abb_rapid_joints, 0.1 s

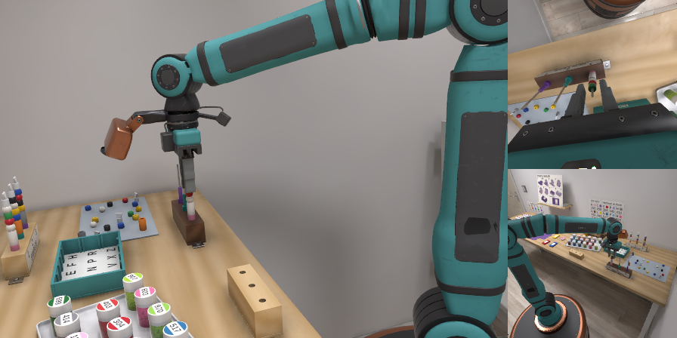R joints 54 -6 110 0 76 -35, 373 -425 123, 0 0 -100, 31 95 0, 27. Base. Camera 796 363 379, -58 -77 -25, -79 62 -6
MoveAbsJ [53.7,-6.2,110.1,0.0,75.7,-35.5], vmax, fine, tool0;
g_MoveTo 27.2;
Set_base [0.0,0.0,0.0];

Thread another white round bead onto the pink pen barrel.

MoveAbsJ [53.8,-6.3,109.7,0.0,76.1,-35.5], vmax, fine, tool0;
Set_base [0.1,0.0,0.0];
